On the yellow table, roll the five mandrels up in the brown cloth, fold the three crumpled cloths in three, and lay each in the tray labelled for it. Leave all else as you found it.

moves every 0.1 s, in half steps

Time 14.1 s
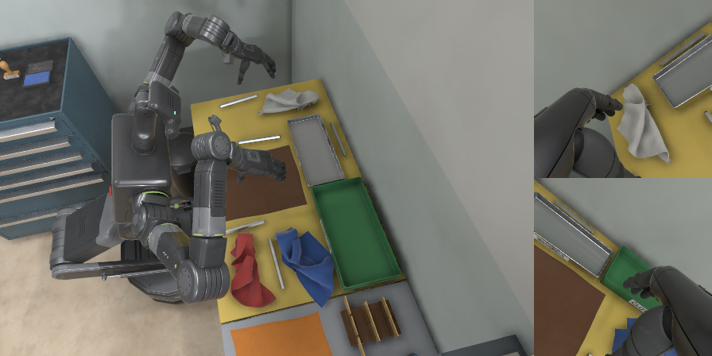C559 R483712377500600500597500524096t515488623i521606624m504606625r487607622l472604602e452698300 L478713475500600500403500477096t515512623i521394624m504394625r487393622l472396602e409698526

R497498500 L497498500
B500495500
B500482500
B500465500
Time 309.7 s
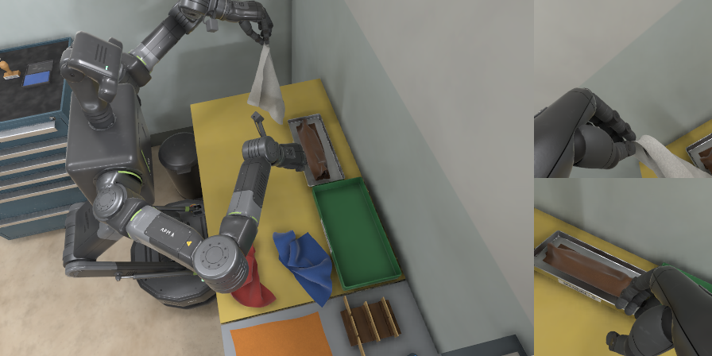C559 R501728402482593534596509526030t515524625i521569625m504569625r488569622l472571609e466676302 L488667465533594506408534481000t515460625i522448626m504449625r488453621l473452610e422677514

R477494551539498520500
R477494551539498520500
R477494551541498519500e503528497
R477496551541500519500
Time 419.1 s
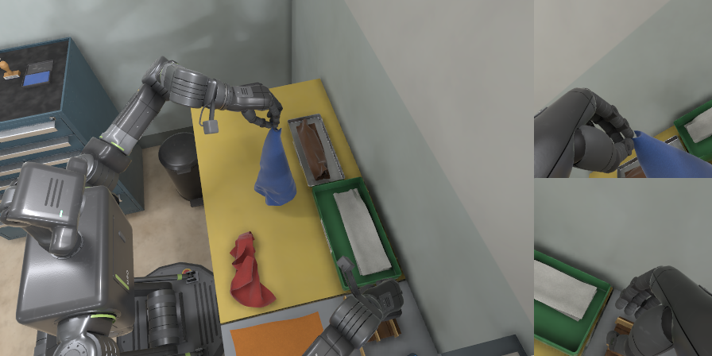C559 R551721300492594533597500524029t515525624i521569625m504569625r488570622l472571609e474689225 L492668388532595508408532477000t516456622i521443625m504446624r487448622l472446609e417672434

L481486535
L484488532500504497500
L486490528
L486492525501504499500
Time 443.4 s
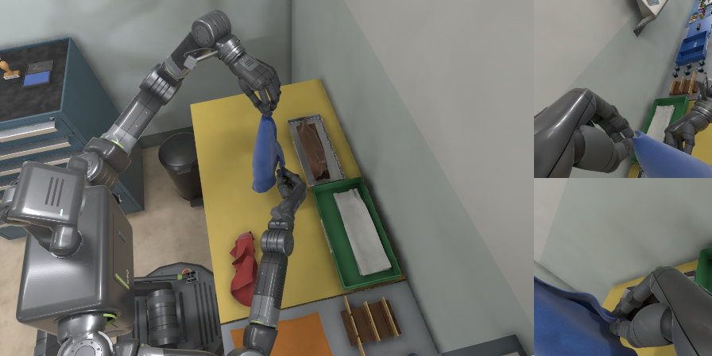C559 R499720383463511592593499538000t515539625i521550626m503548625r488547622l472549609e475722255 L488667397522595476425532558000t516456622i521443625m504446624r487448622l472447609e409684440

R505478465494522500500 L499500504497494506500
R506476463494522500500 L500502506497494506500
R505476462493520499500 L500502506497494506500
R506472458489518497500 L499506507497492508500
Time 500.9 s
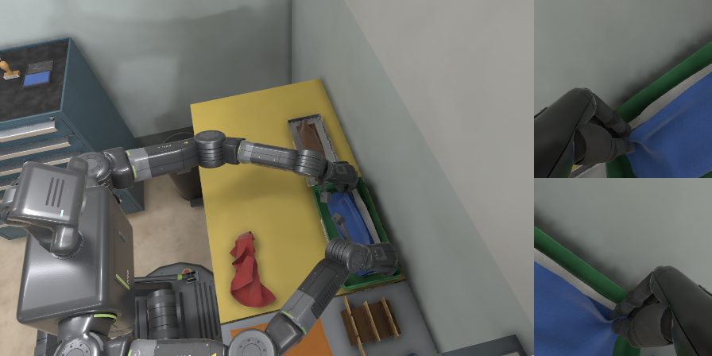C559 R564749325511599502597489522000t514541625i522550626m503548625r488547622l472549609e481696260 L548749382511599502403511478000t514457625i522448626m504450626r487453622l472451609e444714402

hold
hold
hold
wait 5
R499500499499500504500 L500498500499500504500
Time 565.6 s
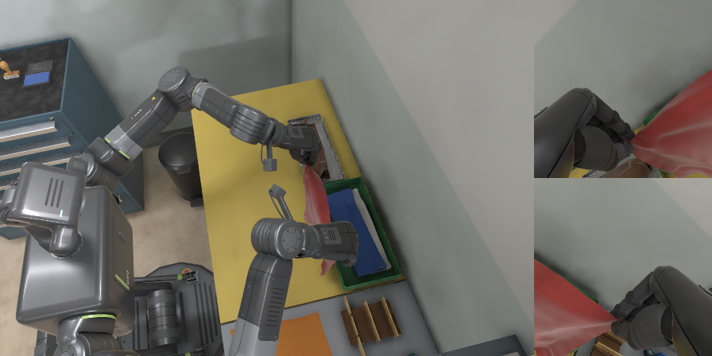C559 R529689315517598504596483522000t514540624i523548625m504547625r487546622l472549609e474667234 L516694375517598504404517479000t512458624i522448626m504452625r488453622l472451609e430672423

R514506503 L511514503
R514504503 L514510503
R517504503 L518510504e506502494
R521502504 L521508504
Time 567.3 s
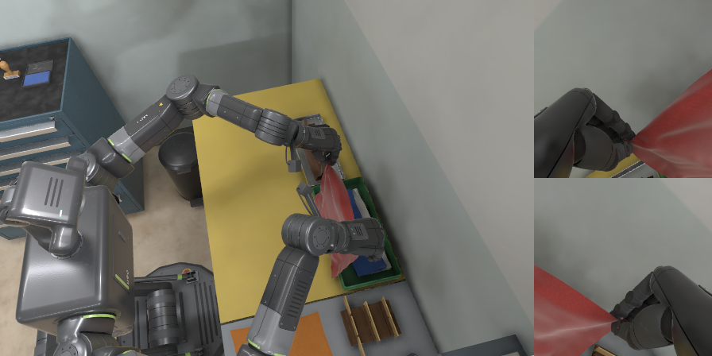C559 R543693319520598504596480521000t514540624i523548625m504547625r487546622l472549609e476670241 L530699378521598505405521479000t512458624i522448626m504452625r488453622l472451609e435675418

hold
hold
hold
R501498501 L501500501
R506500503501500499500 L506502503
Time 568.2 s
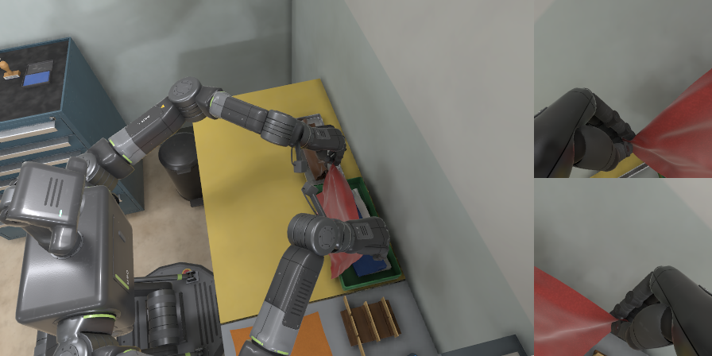C559 R546694320521598505595478521000t514540624i523548625m504547625r487546622l472549609e477671243 L533701379521598505405522479000t512458624i522448626m504452625r488453622l472451609e436676417

R525504506500500497500 L524508507500500497500
R525504506501500496500 L525508506500500497500
R525504506 L525506506501500496500
R524504504 L525506506e513504485
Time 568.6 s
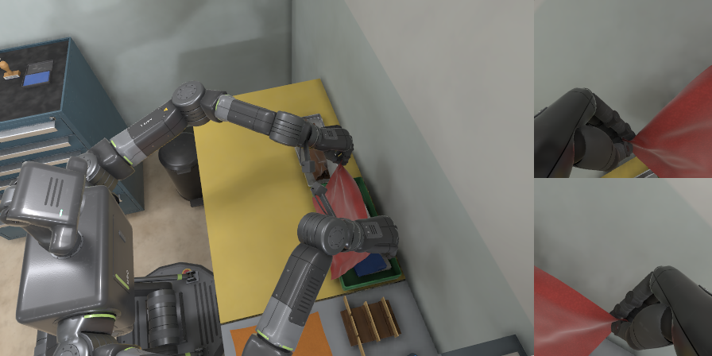C559 R552695321523597505595476521000t514540624i523548625m504547625r487546622l472549609e478672246 L539703381523597505405523479000t512458624i522448626m504452625r488453622l472451609e438678415

R525504506500500497500 L523504506e509498486
R524504507501500496500 L524504507500500497500
R525500506 L525502506
R525502506501500496500 L525504506501500496500
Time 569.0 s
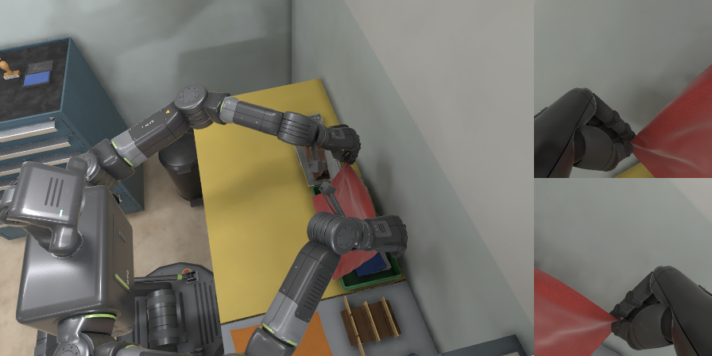C559 R557696322524597506595475521000t514540624i523548625m504547625r487546622l472549609e478673249 L544704382524597505405524479000t512458624i522448626m504452625r488453622l472451609e440678412

R527502507 L525502506
R525502506500500497500 L524502507501500496500
R523500506500500497500 L523500506
R518500504 L520500503500500497500
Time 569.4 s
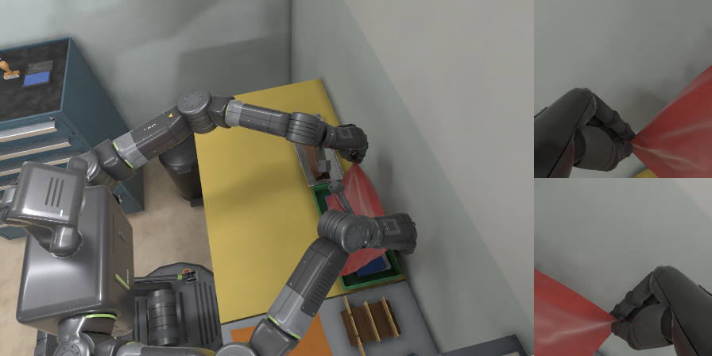C559 R563697323526596506594473521000t514540624i523548625m504547625r487546622l472549609e479674254 L550705383526596506406527480000t512458624i522448626m504452625r488453622l472451609e443679409

R514500503500500497500 L516498504
R511498503500500497500 L511498503500500497500
hold
hold
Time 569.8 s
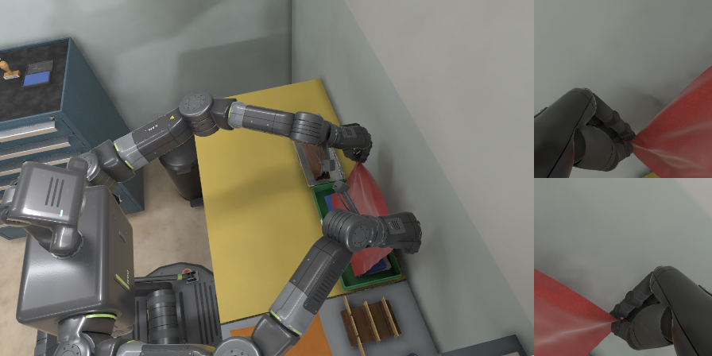C559 R565697324527596506594472521000t514540624i523548625m504547625r487546622l472549609e479674256 L552705384527596506406528480000t512458624i522448626m504452625r488453622l472451609e444680407

hold
hold
hold
hold
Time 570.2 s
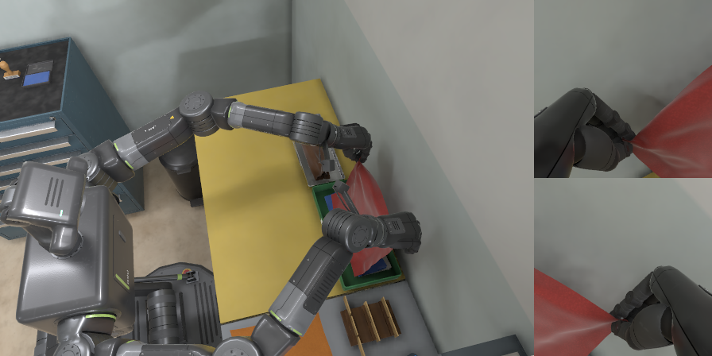C559 R565697324527596506594472521000t514540624i523548625m504547625r487546622l472549609e479674256 L552705384527596506406528480000t512458624i522448626m504452625r488453622l472451609e444680407

hold
hold
hold
hold
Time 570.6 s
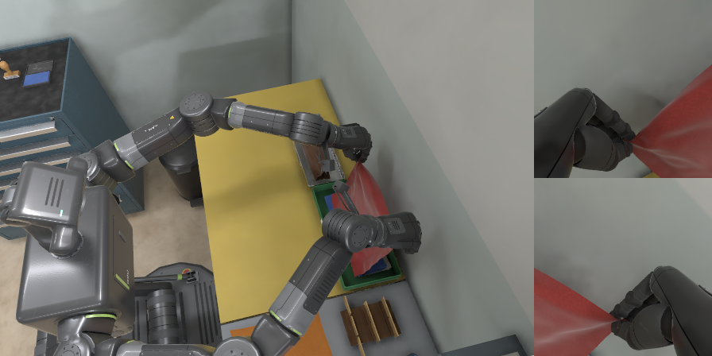C559 R565697324527596506594472521000t514540624i523548625m504547625r487546622l472549609e479674256 L552705384527596506406528479000t512458624i522448626m504452625r488453622l472451609e444680407

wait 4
R497500500 L500500500
R500504500 L503502500
R500506500501500499500 L506506500501498499500
R500508500 L507508501
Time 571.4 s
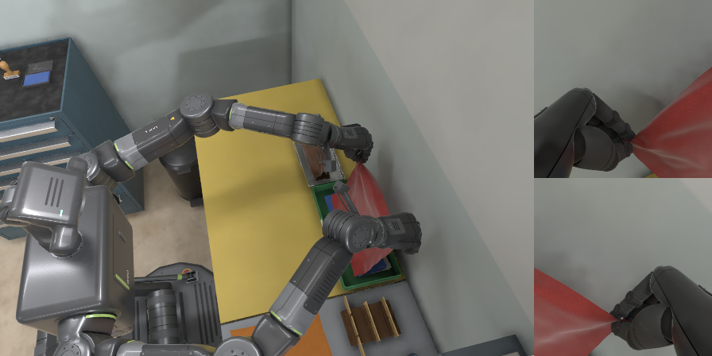C559 R566698324528596506594472521000t514540624i523548625m504547625r487546622l472549609e479674256 L553706384527596506406528479000t512458624i522448626m504452625r488453622l472451609e444680406

R500508500 L506510503
R500512500500500497500 L504512501500500497500
R500514500 L503514500
R500518500 L503518500500500497500
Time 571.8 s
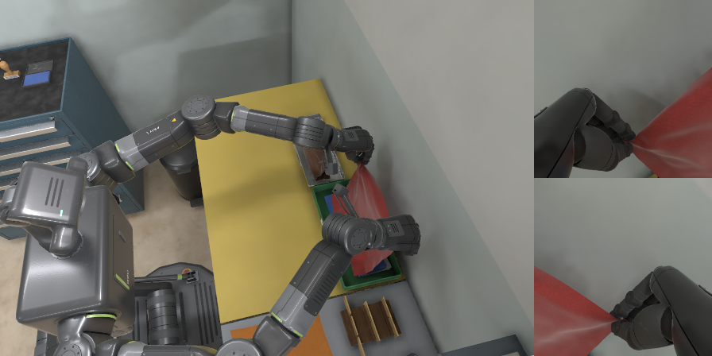C559 R566701324529596506593470521000t514540624i523548625m504547625r487546622l472549609e480676255 L555709384528596507407529479000t512458624i522448626m504452625r488453622l472451609e445682406

R500520500 L503518500
R499522499501500499500 L501522501
R497524500 L501526501501500499500
R497526500 L500528500500500497500
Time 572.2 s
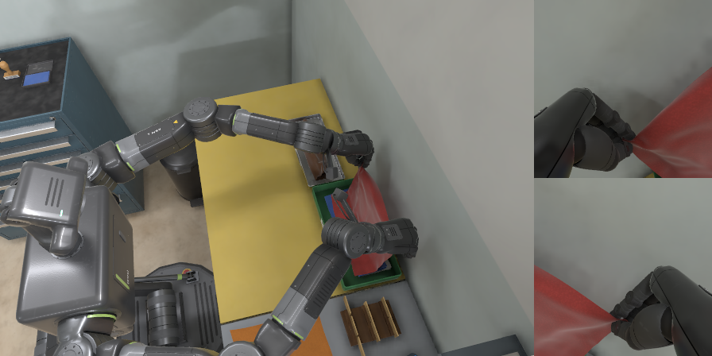C559 R567706324529595507593470521000t514540624i523548625m504547625r487546622l472549609e480678254 L556714385529595507407530479000t512458624i522448626m504452625r488453622l472451609e445684406

R499528501500500497500 L500526500
R499528499 L499526501
R496524499 L497524500
R494522497 L496522499e500506500
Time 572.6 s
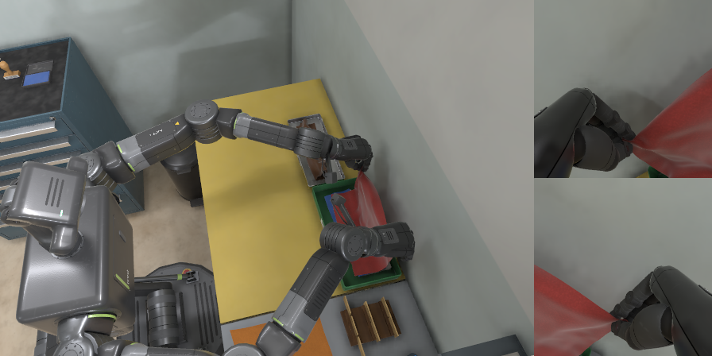C559 R567711324531595507593469521000t514540624i523548625m504547625r487546622l472549609e480681253 L556719385530595507407531479000t512458624i522448626m504452625r488453622l472451609e445687407

R490520499500500503500 L493520499
R487520496 L487518498500500503500
R482518496500500503500 L483518497
R479518496497500503500 L480518494499500504500
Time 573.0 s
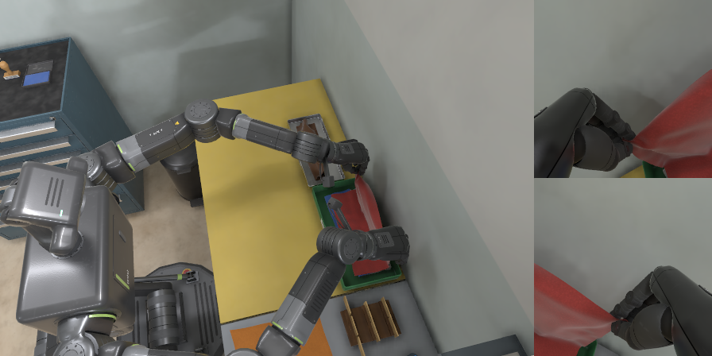C559 R565715324529595507593470521000t514540624i523548625m504547625r487546622l472549609e480683251 L554723384529595507407530479000t512458624i522448626m504452625r488453622l472451609e444688408

R476516496499500504500 L479518496499500504500
R475518494499500504500 L477516494499500504500
R473518493500500506500 L476516496499500504500
R473518493500500506500 L476516493500500506500
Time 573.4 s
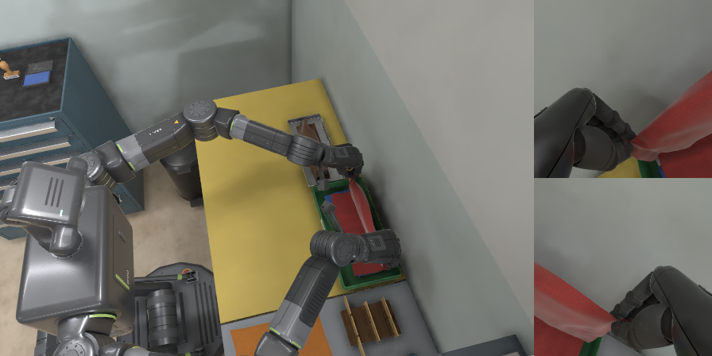C559 R560719323527596506594473521000t514540624i523548625m504547625r487546622l472549609e480684248 L550727383526596506406527479000t512458624i522448626m504452625r488453622l472451609e443690411

R473518493499500504500 L476516493500500506500
R476518493499500504500 L477516494500500506500
R476516496497500506500 L479518496499500504500
R479516496 L479518496499500504500
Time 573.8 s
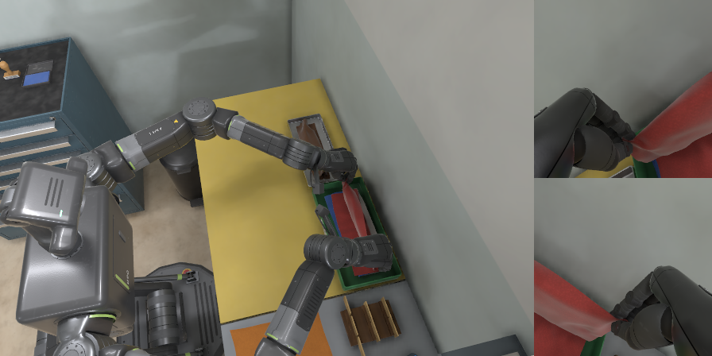C559 R555723322523597505595476521000t514540624i523548625m504547625r487546622l472549609e480685245 L546731382523597505405523479000t512458624i522448626m504452625r488453622l472451609e441691413

R479516496499500504500 L479518496499500504500
R480516494500500506500 L479516496499500504500
R477516494500500506500 L479518496499500504500
R479516496500500506500 L479516496500500506500
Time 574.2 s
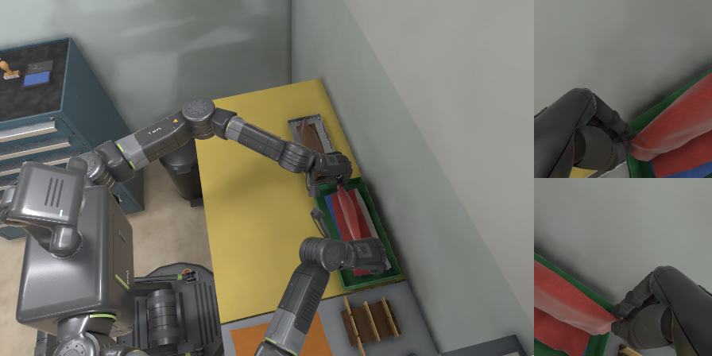C559 R552727321520598505596479521000t514540624i523548625m504547625r487546622l472549609e479686244 L542735382520598505405521478000t512458624i522448626m504452625r488453622l472451609e440693414

R479516496499500504500 L479516496500500506500
R482514496499500504500 L480514494499500504500
R482514496499500504500 L480516494499500504500
R484514496499500504500 L482514496499500504500
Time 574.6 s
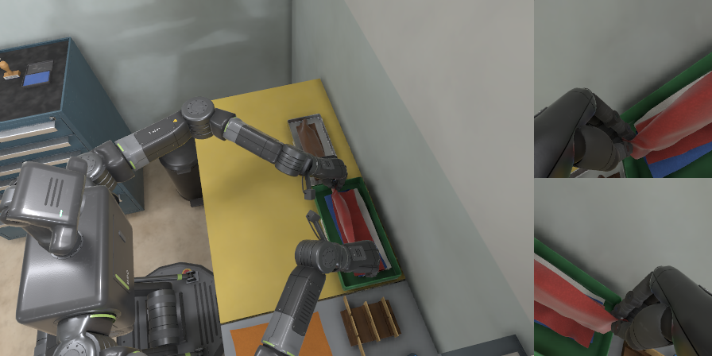C559 R548730320517598504596482521000t514540624i523548625m504547625r487546622l472549609e479687242 L538738380517598504404518478000t512458624i522448626m504452625r488453622l472451609e439694416

R484512496499500504500 L483510497499500504500e500498503
R486510497499500504500 L486508497499500504500
R486508497 L487506496
R489504497500500503500 L487506496500500503500
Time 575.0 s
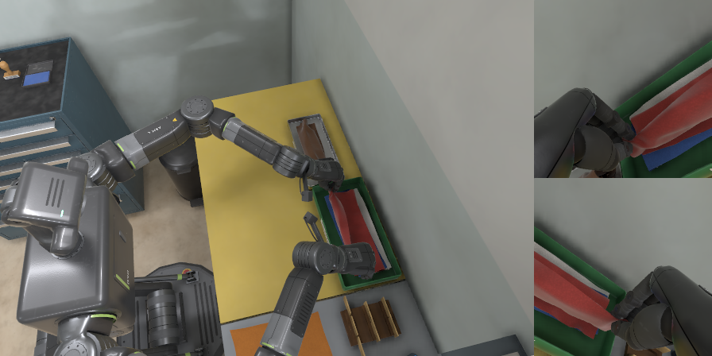C559 R546733319515599503596485521000t514540624i523548625m504547625r487546622l472549609e479688241 L536740380515599503404515478000t512458624i522448626m504452625r488453622l472451609e438694417

R490504496 L489506497500500503500
R492504497500500503500 L490504499
L493502499
hold
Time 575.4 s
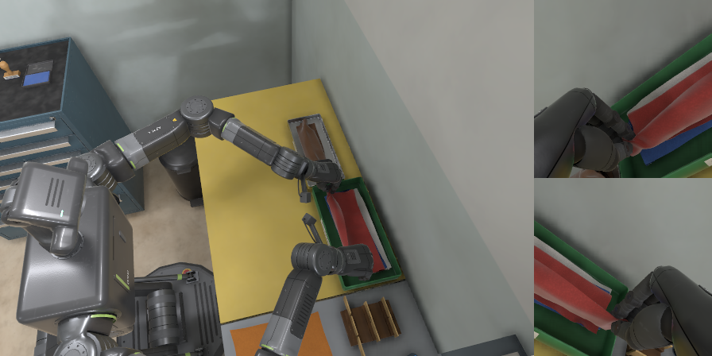C559 R545734319513599503597486521000t514540624i523548625m504547625r487546622l472549609e479688240 L535741380514599503403514478000t512458624i522448626m504452625r488453622l472451609e438694417

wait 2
R494498500 L496500499
R493500499 L492502497
R490504499 L489504497
R490506496499500499500 L487506498
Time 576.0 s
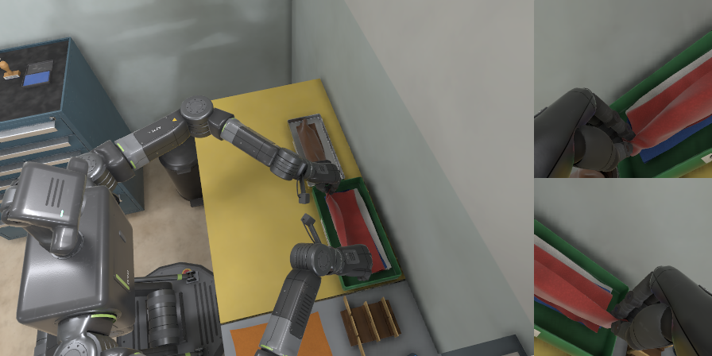C559 R544734319513599503597486521000t514540624i523548625m504547625r487546622l472549609e479688240 L534742379514599503403514478000t512458624i522448626m504452625r488453622l472451609e438695418

R490508499 L490506499
R493508499 L492506497
R499508501 L496506499
R504508501 L497508500499500501500
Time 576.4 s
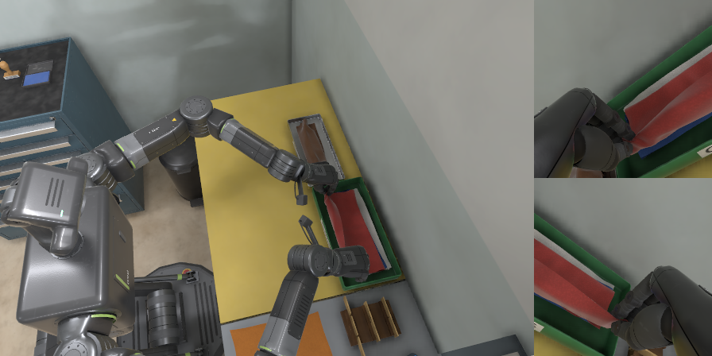C559 R543736319514599503597486522000t514540624i523548625m504547625r487546622l472549609e479689239 L532744379514599503403514478000t512458624i522448626m504452625r488453622l472451609e437696419

R510510501 L501506501
R514510503 L504504501
R518510504 L506504500
R523508506501500501500 L507504501
